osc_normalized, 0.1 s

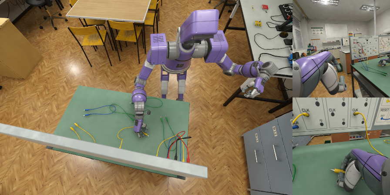R 552 -303 -2, 36 44 -83, 77 -63 0, 1, tips 18 34 106, 20 55 108, 6 44 72, -10 40 64. L 378 340 232, 21 -63 -75, -88 21 -42, 10, tips 18 -29 106, 17 -65 108, 6 -43 74, -10 -40 66. Base. Camera 816 -254 1018, -49 -3 -87, 2 100 -4

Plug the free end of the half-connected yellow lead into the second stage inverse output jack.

[-0.002, -0.001, 0.013, 0.000, 0.000, 0.000, 1.00, 0.000, 0.000, 0.000, 0.000, 0.000, 0.000, 0.000, 0.000, -0.011, 0.000, 0.000, -0.011, 0.000, 0.000, 0.000, 0.000, 0.000, 0.000, 0.80, 0.000, 0.000, 0.000, 0.000, 0.000, 0.000, 0.000, 0.000, 0.000, 0.000, 0.000, 0.000, 0.000, 0.000, 0.000]
